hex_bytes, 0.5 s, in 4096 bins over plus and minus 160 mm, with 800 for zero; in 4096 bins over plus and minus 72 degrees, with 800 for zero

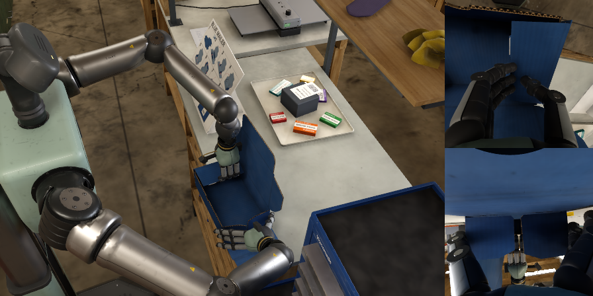R 64 1195 813, -38 48 79, -90 1 -44, 126, tips 0 -97 131, 23 102 129, 0 89 138, -23 97 134. L 2 1138 993, -4 100 8, -39 -9 92, 7, tips 0 12 143, 23 -12 146, 0 -13 146, -23 -12 146. Base. Camera 1225, 0 72 70, 100 1 0

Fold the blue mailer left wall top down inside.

7FD80080480080080000080080080080080080080080080080080080080782683577B80C803DB680083F81F8007F380880080E8008007F0808800800800
